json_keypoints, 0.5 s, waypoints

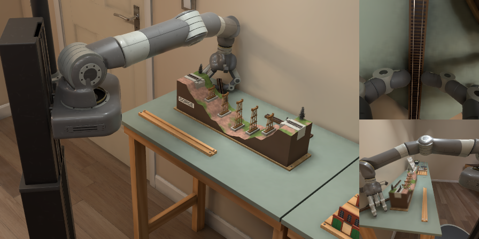R 585 500 16, -6 1 -100, -99 12 6, 14, tips 0 -25 158, 30 101 174, 0 13 160, -30 101 174. Base. Camera 170 -1390 1048, 11 84 -52, 99 -12 1
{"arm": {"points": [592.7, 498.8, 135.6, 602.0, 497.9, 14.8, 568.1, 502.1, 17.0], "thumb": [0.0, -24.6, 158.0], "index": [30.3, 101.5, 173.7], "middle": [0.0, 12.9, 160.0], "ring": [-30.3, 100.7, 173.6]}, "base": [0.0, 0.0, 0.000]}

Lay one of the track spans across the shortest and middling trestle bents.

{"arm": {"points": [592.1, 498.9, 188.2, 594.3, 498.8, 67.8, 574.1, 501.3, 69.1], "thumb": [0.0, -19.1, 155.6], "index": [30.3, 96.6, 175.1], "middle": [0.0, 5.6, 156.2], "ring": [-30.3, 94.3, 176.5]}}
